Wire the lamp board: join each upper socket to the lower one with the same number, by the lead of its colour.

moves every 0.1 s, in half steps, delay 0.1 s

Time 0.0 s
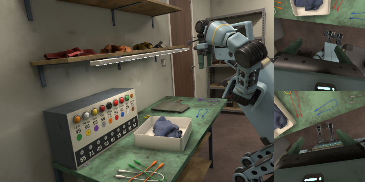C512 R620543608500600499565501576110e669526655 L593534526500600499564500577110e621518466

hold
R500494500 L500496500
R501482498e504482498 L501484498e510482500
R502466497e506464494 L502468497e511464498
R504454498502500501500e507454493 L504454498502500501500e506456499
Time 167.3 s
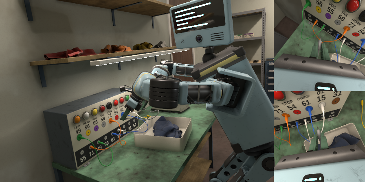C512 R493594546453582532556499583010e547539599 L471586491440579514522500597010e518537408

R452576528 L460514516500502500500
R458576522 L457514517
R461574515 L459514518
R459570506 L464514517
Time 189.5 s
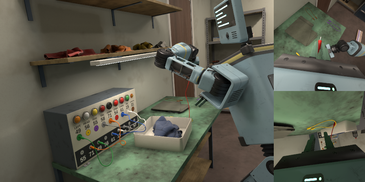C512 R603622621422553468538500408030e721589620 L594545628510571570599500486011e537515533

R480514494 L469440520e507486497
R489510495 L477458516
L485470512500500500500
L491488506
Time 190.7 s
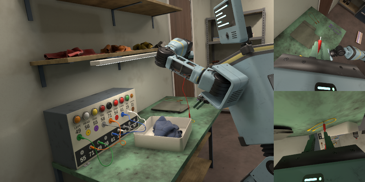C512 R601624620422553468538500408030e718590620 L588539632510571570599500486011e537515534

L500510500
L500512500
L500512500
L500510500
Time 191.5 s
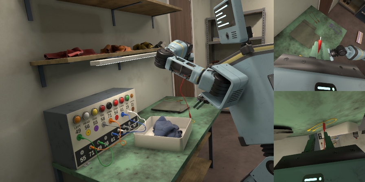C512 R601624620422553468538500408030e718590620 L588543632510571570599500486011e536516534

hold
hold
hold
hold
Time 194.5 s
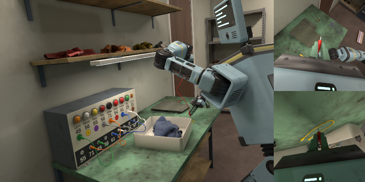C512 R587630608433564463538486408011e700589621 L587546630509572569599500487011e535517533

R511404498503492492500 L472584435490496500500e461524457
R521404495510484485500 L468592430490496500500e460534456
R539412493518470474500 L467594427489496502500e461536454
R553424493526458465500 L468592425489496502500e465532452
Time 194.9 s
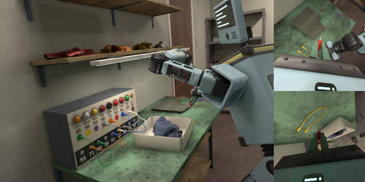C512 R590610607442571461544488411011e699577626 L581564615507576564600500490011e527522524

R563450499535450459500 L472586430490496500500
R567474509542448459500 L474578439490496500500
R565486518549446460500 L481556456493496500500
R564486527552446463500e467424495 L489534473496498499500
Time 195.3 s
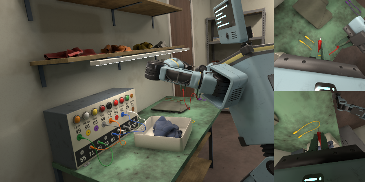C512 R605599608483595473573494432011e691556628 L574583601504581559600500493011e519531513

R560482533557448466500 L496516488497498501500
R551476539561450471500
R541470542562450477500
R533462544563452482500
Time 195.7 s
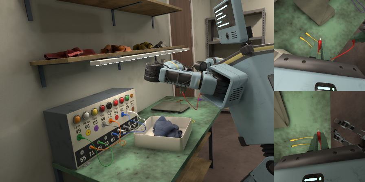C512 R616595615506599509591498458011e687544627 L574585599503582558600500494011e519532512

R522460542561456485500
R514460536554462491500
R508468524539472495500
R504480515524482500500e508476496
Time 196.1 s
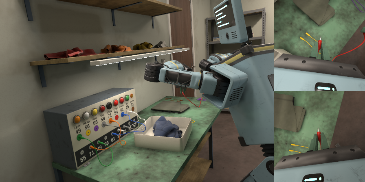C512 R620586624505585553599500490011e687532625 L574585599503581558600500494011e519532512

R502492508512492501500e505482496
Re501494498
hold
hold
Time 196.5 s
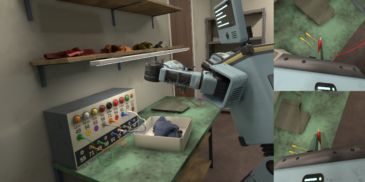C512 R620585625503582557600501494011e688529624 L574585599503582558600500494011e519532512

hold
hold
Re499514504
Re497536508
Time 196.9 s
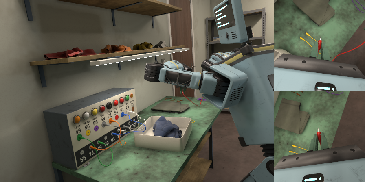C512 R620585625503582557600501494011e688531624 L574585599503581558600500494011e519532512

R500500500e497558512
Re495564511
Re494562508
Re492560504
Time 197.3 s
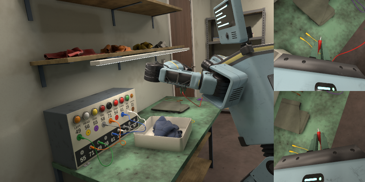C512 R620585625503582557600500494011e687543627 L574585599503581558600500494011e519532512

R500500500e496546502
Re497524501
hold
R500500500
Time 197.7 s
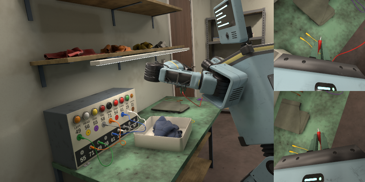C512 R620585625503582557600500494011e687550627 L574585599503582558600500494011e519532512

hold
hold
B500500501
B502499506
B504497515
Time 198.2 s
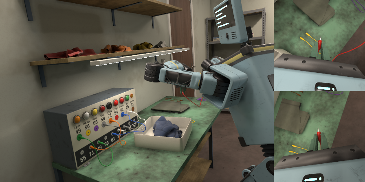C512 R620585625503582557600500494011e687550627 L574585599503581558600500494011e519532512

B506495525
B508493534
L500500500 B510492543
B513491550
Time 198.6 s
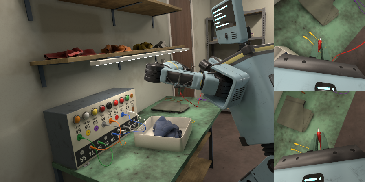C512 R611585625499582557600500502011e675550634 L567585595498581558600500503011e520532502

B515489557
B516488564
B517487570
B518486575
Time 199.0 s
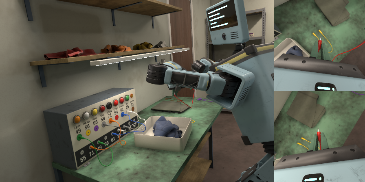C512 R591585622488582556598500520011e651550643 L553585585488581557598500520011e523532485

B520485579
B521485581
B521485581
B520485582
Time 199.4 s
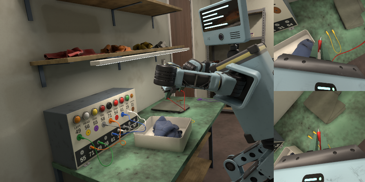C512 R566585614476582552591500542011e619550648 L538585569475581552590500543011e533532464

B520485581
B520486579
B519486576
B518487572
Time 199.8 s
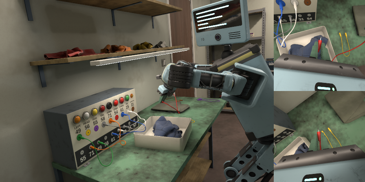C512 R544585599464582544578500563011e588550645 L527585549463581545577500563011e547532445

B517488567
B515489560
B513490554
B511491546
